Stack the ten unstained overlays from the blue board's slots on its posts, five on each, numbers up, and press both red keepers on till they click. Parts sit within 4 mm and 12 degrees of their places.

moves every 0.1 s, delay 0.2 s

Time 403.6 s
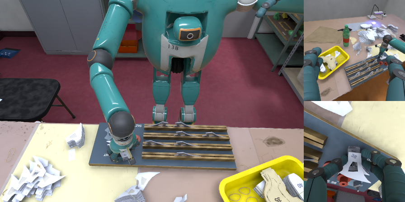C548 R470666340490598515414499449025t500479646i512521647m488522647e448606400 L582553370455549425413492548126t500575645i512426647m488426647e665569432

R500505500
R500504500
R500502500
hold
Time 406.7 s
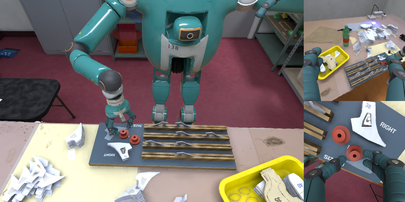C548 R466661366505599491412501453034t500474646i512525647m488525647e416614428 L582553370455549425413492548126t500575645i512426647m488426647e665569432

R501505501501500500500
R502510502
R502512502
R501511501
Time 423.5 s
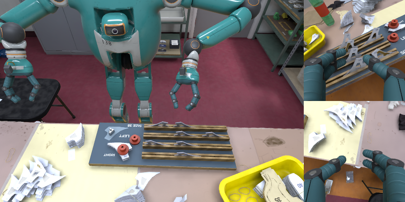C548 R374632381499585447403487481033t500474645i512525646m488525647e324604463 L524638374482557420413529541033t500526645i512475646m488475646e596584460

L496506492488497492500
L496507491486496492500
L497512494487496492500e486539504
L498518498488497493500e486535507
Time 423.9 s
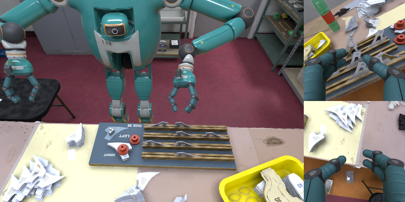C548 R374632381499585447403487481033t500474645i512525646m488525647e324604463 L523640371489547412415541533033t500526645i512475646m488475646e593597460

L499523502490498494500e486532511
L500527506493498496500e488527514
L500523506496499498500
L500520505498499499500
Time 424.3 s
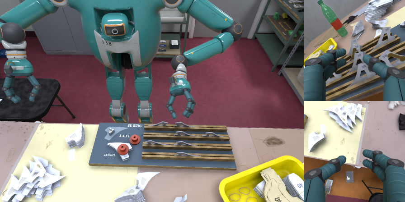C548 R374632381499585447403487481033t500474645i512525646m488525647e324604463 L523647370497531405419555521033t500526645i512475646m488475646e587613463

L501514503
L501508502
hold
hold
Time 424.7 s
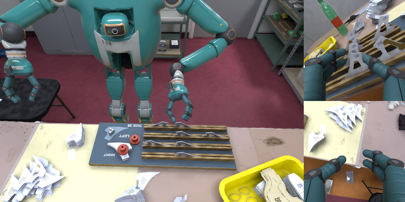C548 R374632381499585447403487481033t500474645i512525646m488525647e324604463 L523655372499527404420557517033t500526645i512475646m488475646e584619468

hold
L500504497
L500508495500501500500
L500507494
L500503494
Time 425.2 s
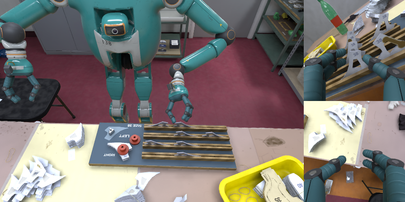C548 R374632381499585447403487481033t500474645i512525646m488525647e324604463 L523657372499527404420557517033t500526645i512475646m488475646e583620468

L500501495
L500500498
hold
hold
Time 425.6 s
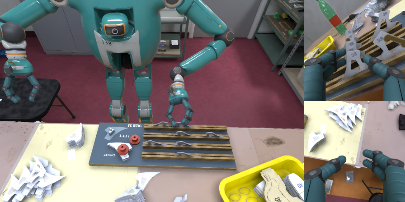C548 R374632381499585447403487481033t500474645i512525646m488525647e324604463 L523659369498527404420557518033t500526645i512475646m488475646e582621467

Lt500496500i500504500m500504500
L501500501
Lt500496500i500504500m500504500
L500499500t500499500i500501500m500501500
hold
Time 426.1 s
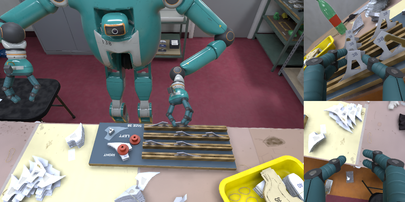C548 R374632381499585447403487481033t500474645i512525646m488525647e324604463 L523659369498527404420557518028t500523645i512478646m488478646e582621467

Lt500499500
L500500500
hold
Lm500501500
L500499500
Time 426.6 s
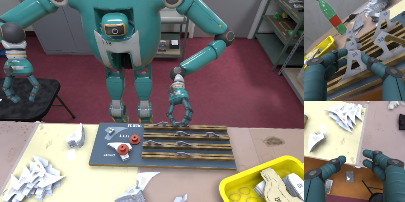C548 R374632381499585447403487481033t500474645i512525646m488525647e324604463 L523658369498527404420557518027t500523646i512479646m488478646e582621467

L500498499i500501500
L500495499
L499492498e502495494
L499489497501500499500
L500485496
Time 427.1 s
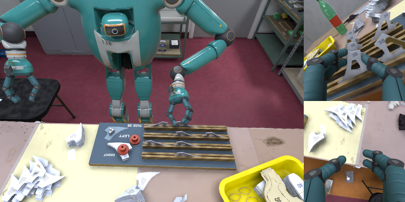C548 R374632381499585447403487481033t500474645i512525646m488525647e324604463 L523657369498527404420557518027t500523646i512479646m488478647e583620467

L499477494503499500500
L498470492505499500500
L495466490509500500500e507475473
L490467490513500500500e504473465
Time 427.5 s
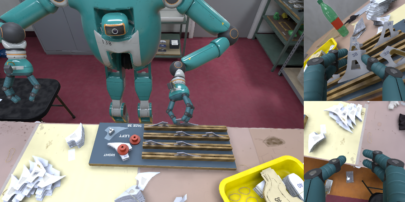C548 R374632381499585447403487481033t500474645i512525646m488525647e324604463 L522649367499531405420557519027t500523646i512479646m488478647e584616463

L481475492516499500500e494484460
L472486494518499500500e483496456
L464497496519499500500e473505453
L459504497520499500500e465510452
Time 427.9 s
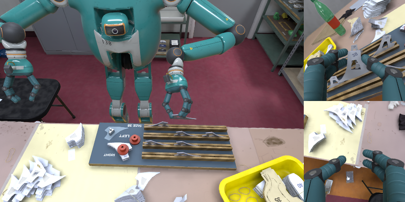C548 R374632381499585447403487481033t500474645i512525646m488525647e324604463 L516637363500548413420552529027t500523646i512479646m488478647e585607449

L458506497520500500500e461510454
L458506497519500500500e458507457
L458505497519499500500e456504461
L459505496519499500500e454501465
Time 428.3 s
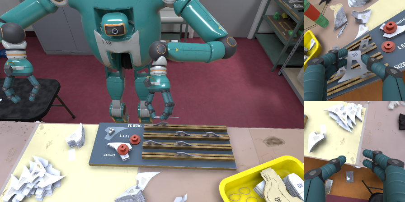C548 R374632381499585447403487481033t500474645i512525646m488525647e324604463 L499639363501572430420542542027t500523646i512479646m488478647e571610429

L459506497520499500500e453500469
L458507497520499500500e452499472
L458505496519499501500e452496476
L458506496519500501500e454488477
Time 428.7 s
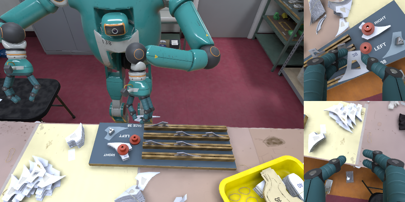C548 R374632381499585447403487481033t500474645i512525646m488525647e324604463 L481642362502589454419529551027t500523646i512479646m488478647e550611414

L459506496519500500500e456482478
L459507496519499500500e455478481
L462509496518499500500e457479485
L467511496516499500500e459485492
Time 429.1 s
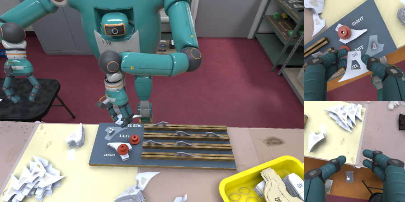C548 R374632381499585447403487481033t500474645i512525646m488525647e324604463 L463645362502598481419513557027t500523646i512479646m488478647e530607404

L477518498513499501500
L486521498509499501500
L494525499506500500500
L498525499504500500500
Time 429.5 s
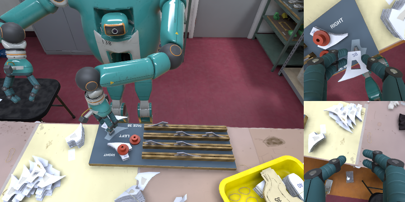C548 R374632381499585447403487481033t500474645i512525646m488525647e324604463 L449652361502600505418499557027t500523646i512479646m488478647e510601401

L501519499503500500500
L501512499
L500506500
hold
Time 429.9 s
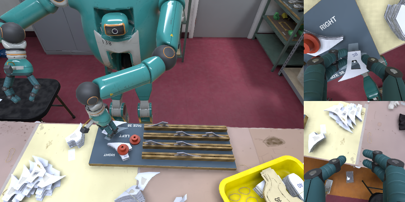C548 R374632381499585447403487481033t500474645i512525646m488525647e324604463 L449660361503599510418496557027t500523646i512479646m488478647e506603402

hold
hold
L501504498505499497500
L501508498508499495500
L500509499506499496500
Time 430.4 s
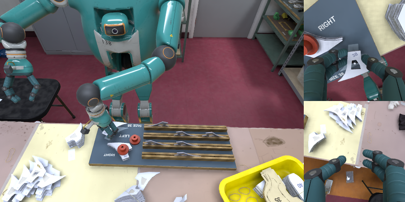C548 R374632381499585447403487481033t500474645i512525646m488525647e324604463 L449661361503599510418496557027t500523646i512479646m488478647e506603402

L500508500
L500506500
L500505500
L500505500
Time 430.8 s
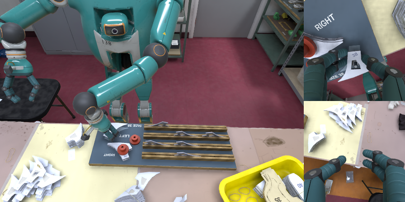C548 R373632381499585447403487481033t500474645i512525646m488525647e324604463 L449664361508598518417496556027t500523646i512479646m488478647e498601402

L500504500
hold
hold
hold
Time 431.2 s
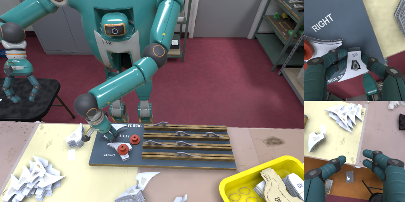C548 R374632381499585447403487481033t500474645i512525646m488525647e324604463 L449666361508598518417496556027t500523646i512479646m488478647e498602403

hold
Lt500499500m500501500
Lt500502500i500498500m500498500
Lt500503500i500497500m500497500
Lt500503500i500497500m500497500
Lt500502500i500497500
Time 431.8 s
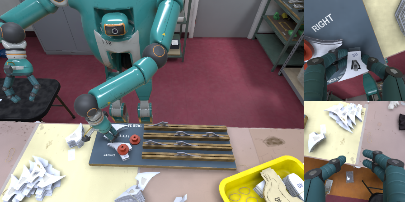C548 R374632381499585447403487481033t500474645i512525646m488525647e324604463 L449666361508598518417496556028t500524646i512478646m488478647e498602403

hold
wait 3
L500497500
L500492500499501500500
L502485500496501500500
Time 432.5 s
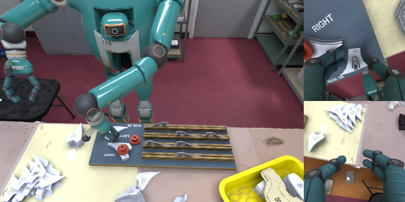C548 R374632381499585447403487481033t500474645i512525646m488525647e324604463 L449666361508598518417496556034t500526646i512475647m488475647e498602403

L505480501493500500500
L512479501489500500500
L519481501486501500500
L528486501483501500500e549505501
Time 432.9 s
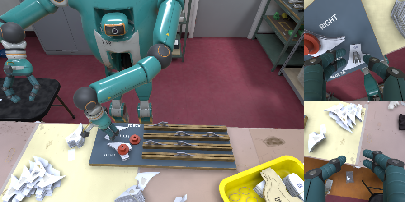C548 R374632381499585447403487481033t500474645i512525646m488525647e324604463 L450661361508599512417499556034t500526646i512475647m488475647e503602402

L533490501482501501500e552505504
L535492502482501501500e550505508
L535493502482502500500
L536492501482502500500
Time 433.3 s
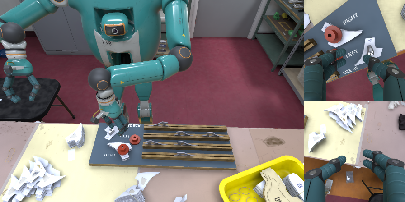C548 R374632381499585447403487481033t500474645i512525646m488525647e324604463 L461654360507599487418513556034t500526646i512475647m488475647e523604402

L536493501482501500500
L536494500482501500500
L536494500482501500500
L536493500482501500500e541497523
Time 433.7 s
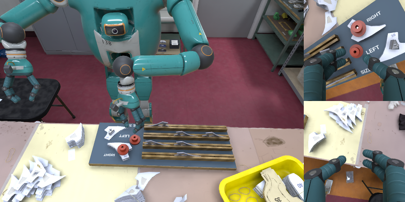C548 R374632381499585447403487481033t500474645i512525646m488525647e324604463 L477650360506592461419527552034t500526646i512475647m488475647e544606408

L536493501481501500500e540495526
L536494500481501500500e538496529
L536495500482501501500e537496532
L536494500482501501500e534496533
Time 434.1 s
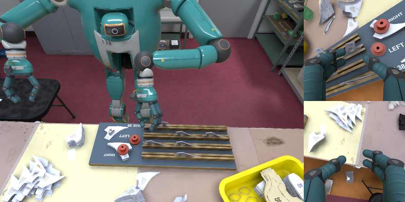C548 R374632381499585447403487481033t500474645i512525646m488525647e324604463 L493647359504577437420540544034t500526646i512475647m488475647e562605418

L536493499481501500500e531495535
L536494499481501500500e528494536
L535496500482501500500e524494535
L530503501484501500500e518500531
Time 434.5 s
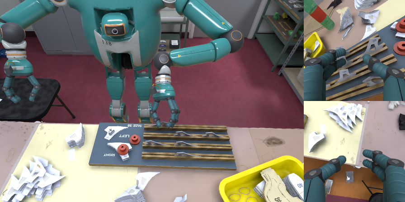C548 R374632381499585447403487481033t500474645i512525646m488525647e324604463 L509644358502557418420550532034t500526646i512475647m488475647e577603432

L525509502486500500500e512505527
L516518505490500500500e504512520
L508523507494500500500
L501525507497500500500
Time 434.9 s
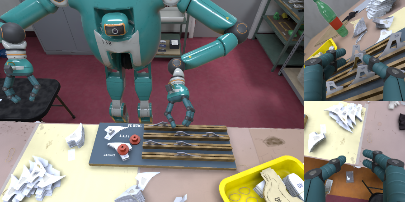C548 R374632381499585447403487481033t500474645i512525646m488525647e324604463 L522644358501536407420556521034t500526646i512475647m488475647e585603445

L499521505498500500500
L499515503
L499508502
L500504501
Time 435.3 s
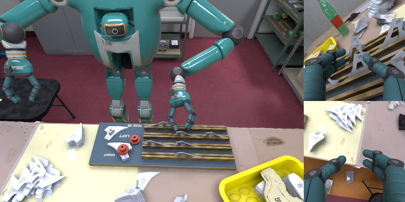C548 R374632381499585447403487481033t500474645i512525646m488525647e324604463 L523654361501530405420557517034t500526646i512475647m488475647e584610450

hold
L500500500
hold
hold
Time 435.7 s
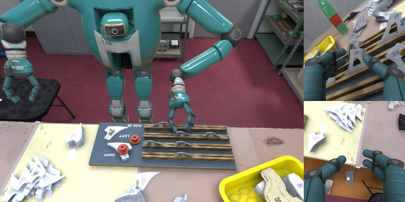C548 R374632381499585447403487481033t500474645i512525646m488525647e324604463 L523656361501530405420557517034t500526646i512475647m488475647e584611451

L499502497
L498504494
L499504493
L500502494
L500501496
hold
